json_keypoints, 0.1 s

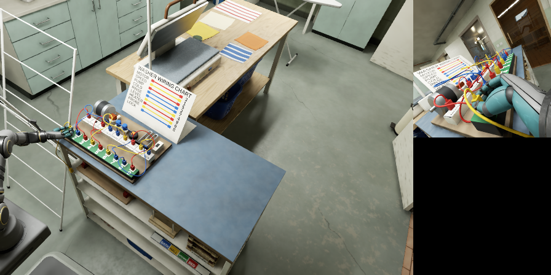R 605 209 968, 98 -1 -20, 0 -100 6, 11, tips 14 29 105, 18 53 106, 3 53 106. Base. Camera -66 -821 2156, 63 25 -73, 47 -87 12
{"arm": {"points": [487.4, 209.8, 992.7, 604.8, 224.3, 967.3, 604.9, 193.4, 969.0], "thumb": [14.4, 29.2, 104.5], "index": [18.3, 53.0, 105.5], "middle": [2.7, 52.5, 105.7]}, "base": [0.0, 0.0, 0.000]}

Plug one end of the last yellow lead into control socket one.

{"arm": {"points": [487.2, 209.4, 993.6, 604.6, 223.9, 968.4, 604.8, 193.3, 970.1], "thumb": [14.6, 28.4, 104.4], "index": [19.6, 53.5, 105.5], "middle": [3.8, 53.0, 105.7]}, "base": [-0.1, 0.2, 0.000]}
